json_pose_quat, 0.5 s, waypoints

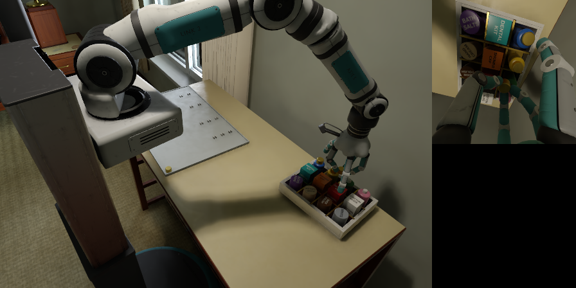R 615 -326 134, -1 1 -100, 75 -66 -1, 18, tips 0 -17 145, 89 -29 145, 11 14 146, -10 14 145, -89 -29 145. Base. Camera -123 -594 799, 48 60 -64, 78 -62 0
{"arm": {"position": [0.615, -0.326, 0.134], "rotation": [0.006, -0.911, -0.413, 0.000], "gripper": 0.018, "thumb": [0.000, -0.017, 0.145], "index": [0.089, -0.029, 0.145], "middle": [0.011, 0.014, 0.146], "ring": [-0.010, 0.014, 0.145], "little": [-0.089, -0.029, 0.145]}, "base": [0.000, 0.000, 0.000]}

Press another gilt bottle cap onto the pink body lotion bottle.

{"arm": {"position": [0.637, -0.413, 0.120], "rotation": [0.001, -0.928, -0.373, 0.001], "gripper": 0.003, "thumb": [0.000, 0.003, 0.132], "middle": [0.000, -0.002, 0.134], "ring": [-0.001, 0.001, 0.136]}}
